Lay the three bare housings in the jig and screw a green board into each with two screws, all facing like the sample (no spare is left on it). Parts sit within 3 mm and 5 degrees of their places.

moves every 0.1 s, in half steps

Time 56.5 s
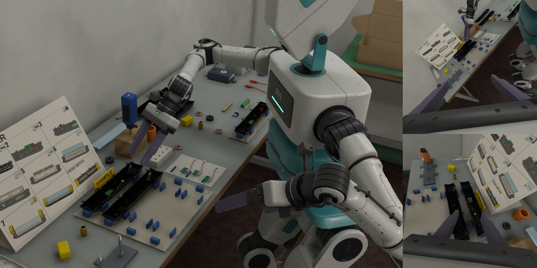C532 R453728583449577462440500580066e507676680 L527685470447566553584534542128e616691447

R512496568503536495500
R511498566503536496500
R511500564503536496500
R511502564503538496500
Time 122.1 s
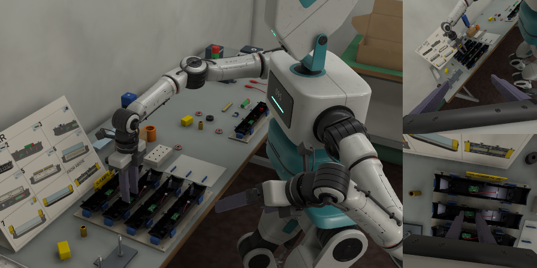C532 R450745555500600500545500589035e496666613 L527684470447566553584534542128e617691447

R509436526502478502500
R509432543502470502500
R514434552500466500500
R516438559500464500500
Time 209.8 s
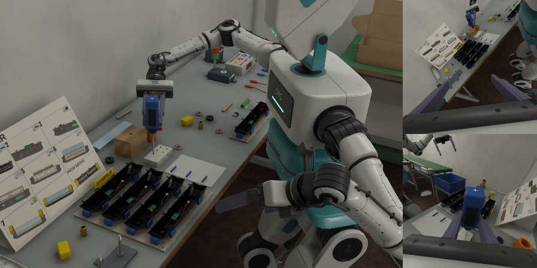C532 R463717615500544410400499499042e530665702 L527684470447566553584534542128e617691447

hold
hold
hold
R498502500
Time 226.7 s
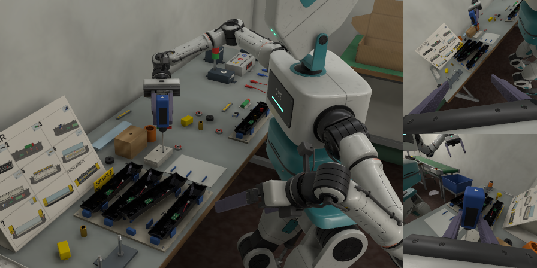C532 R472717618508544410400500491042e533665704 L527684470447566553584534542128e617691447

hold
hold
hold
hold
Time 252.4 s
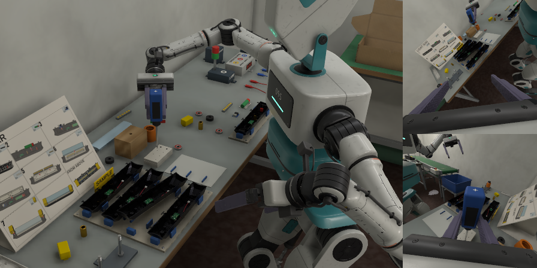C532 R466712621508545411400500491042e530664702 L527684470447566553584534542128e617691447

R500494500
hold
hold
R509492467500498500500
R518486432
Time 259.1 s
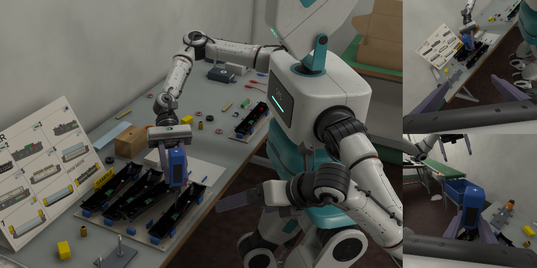C532 R487716536519544412402500479042e498663663 L527684470447566553584534542128e617691447

hold
hold
hold
hold
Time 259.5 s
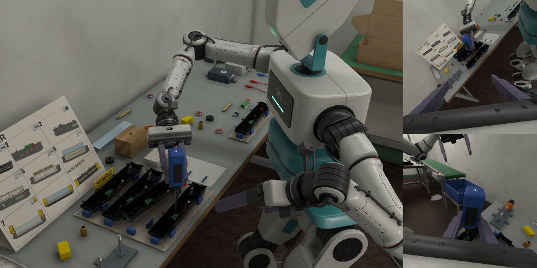C532 R487716536519544412402499479042e498663663 L527684470447566553584534542128e617691447

R502512500
hold
hold
hold
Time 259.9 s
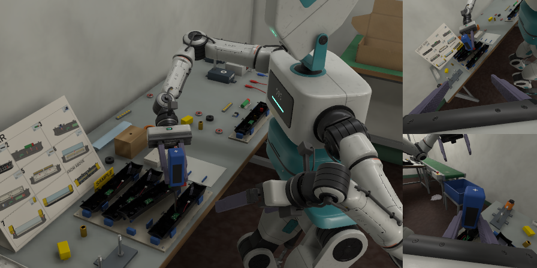C532 R487716536519544412402499479042e498663663 L527684470447566553584534542128e617691447

hold
R504510501
hold
hold
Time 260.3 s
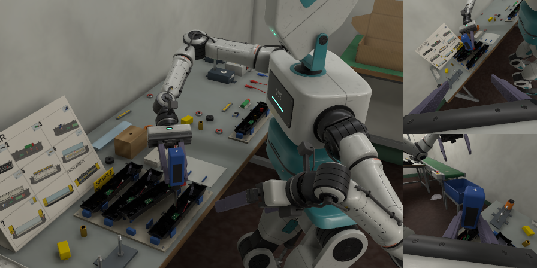C532 R487716536518545412402499479042e498663663 L527684470447566553584534542128e617691447

hold
hold
hold
hold
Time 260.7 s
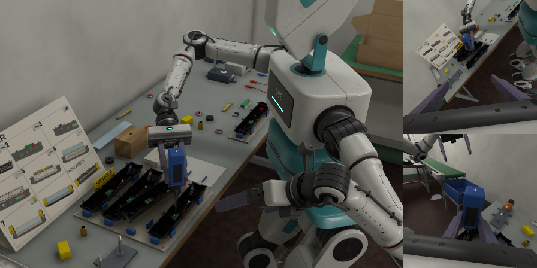C532 R487716536518544412402499479042e498663663 L527684470447566553584534542128e617691447

hold
hold
hold
R504510499
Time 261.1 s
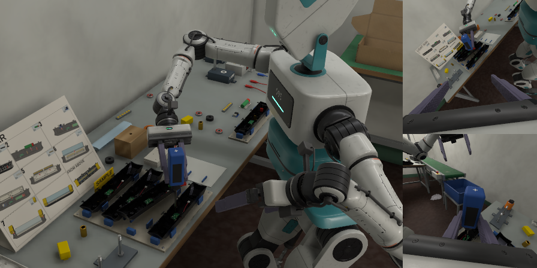C532 R487716536518544412402499479042e498663663 L527684470447566553584534542128e617691447

R504506499
R502504498
R502502498
hold
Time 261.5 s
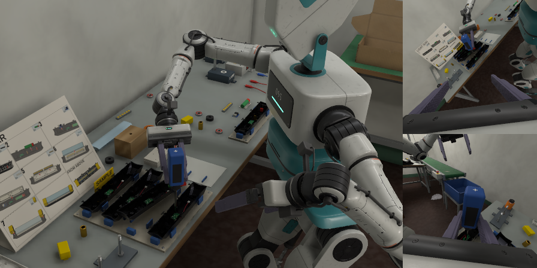C532 R487716536519545413402500479042e498662662 L527684470447566553584534542128e617691447

R502502500498500500500
R504504501
R504506499500500498500
hold
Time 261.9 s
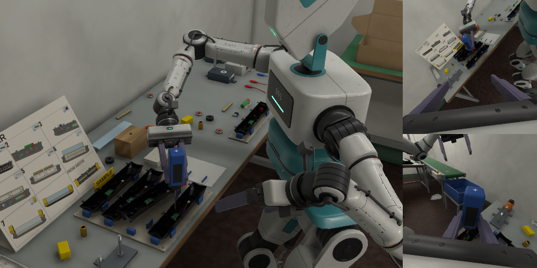C532 R487716536518544412402499479042e498662663 L527684470447566553584534542128e617691447

R502508498
hold
hold
hold
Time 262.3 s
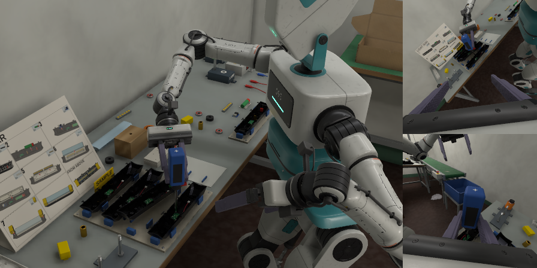C532 R487716536519545412402499479042e498662662 L527684470447566553584534542128e617691447

R502510498
hold
hold
hold
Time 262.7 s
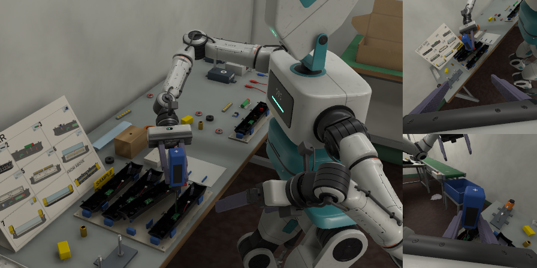C532 R487716536518545412402499479042e498663662 L527684470447566553584534542128e617691447

hold
hold
hold
hold
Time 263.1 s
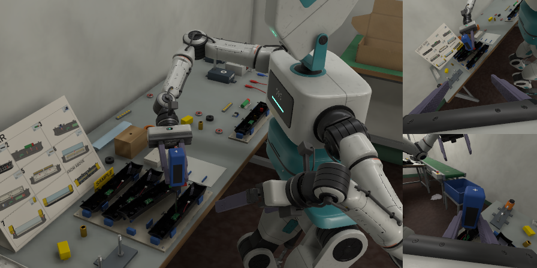C532 R487716536519545412402500479042e498663662 L527684470447566553584534542128e617691447

hold
hold
R502508500
hold
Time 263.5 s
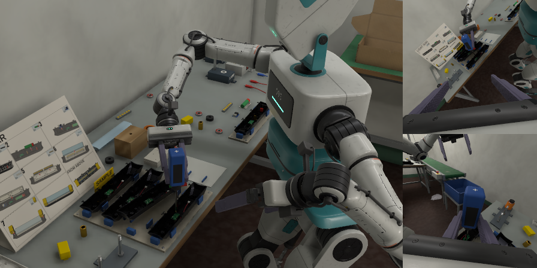C532 R487716536519544412402500479042e498663662 L527684470447566553584534542128e617691447

hold
hold
hold
hold
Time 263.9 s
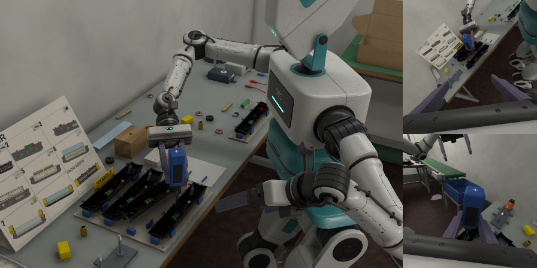C532 R488716536519545412402500479042e498663662 L527684470447566553584534542128e617691447

hold
hold
hold
R502508500
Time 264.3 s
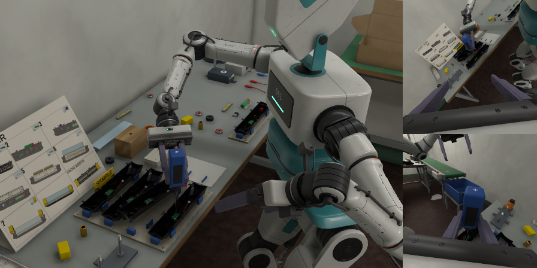C532 R488717536519544412402500479042e498663662 L527684470447566553584534542128e617691447

hold
R502510500502500498500
hold
hold
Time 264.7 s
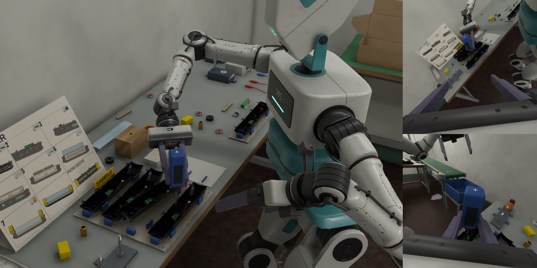C532 R488717536519544412402499479042e498663662 L527684470447566553584534542128e617691447

R502512502
hold
R502514502
R502514500505500497500
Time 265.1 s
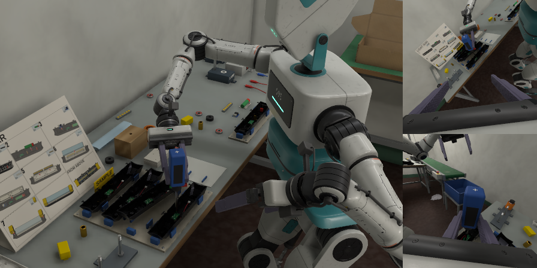C532 R488717536519544412402499479042e498664663 L527684470447566553584534542128e617691447

hold
R502516502
R502516502
R502518502
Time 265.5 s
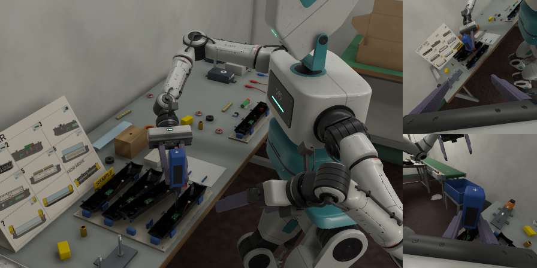C532 R488717536519544412402500479042e498663662 L527684470447566553584534542128e617691447

hold
hold
R502520502
hold
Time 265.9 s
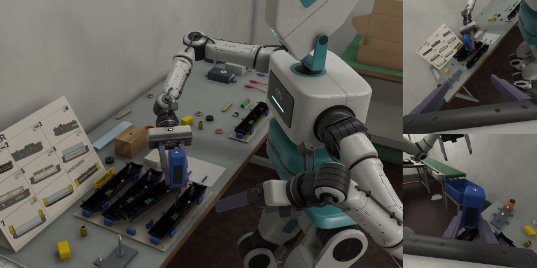C532 R488717536519544412402500479042e498664662 L527684470447566553584534542128e617691447

R502522502
hold
R504522503
R504524503
